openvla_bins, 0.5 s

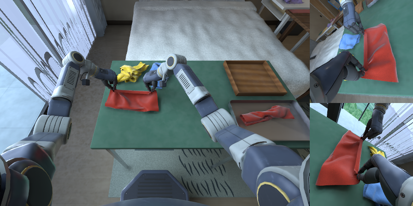R -23 -74 770, 0 55 83, -95 -25 17, 0, tips 15 38 125, 17 51 126, 6 45 63, -10 43 56, -22 41 51. L -233 -83 776, 0 55 83, -95 27 -18, 0, tips 11 -40 125, 17 -52 126, 7 -45 63, -10 -43 56, -22 -42 51. Base. Head 0 57. Camera 1452, 0 -56 -83

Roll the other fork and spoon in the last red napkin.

129 132 140 128 128 128 0 128 128 128 128 128 128 128 128 128 128 128 128 128 128 128 128 132 140 128 128 128 0 128 128 128 128 128 128 128 128 128 128 128 128 128 128 128 128 128 128 128 128
